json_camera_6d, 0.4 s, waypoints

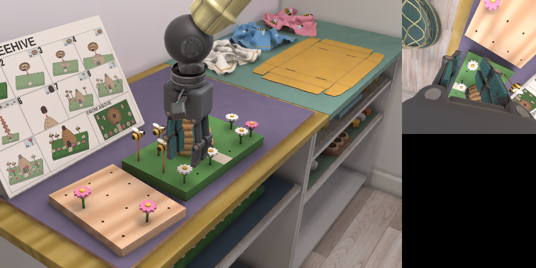R -27 32 1006, -2 86 51, -87 -27 41, 42. Camera 1414, 5 -87 -49
{"arm": {"position": [-0.027, 0.032, 1.006], "rotation": [-0.494, 0.433, -0.754, -0.869, -0.270, 0.414], "gripper": 0.042}}

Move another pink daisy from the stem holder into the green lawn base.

{"arm": {"position": [-0.095, 0.095, 0.924], "rotation": [-0.439, 0.447, -0.779, -0.898, -0.251, 0.362], "gripper": 0.042}}
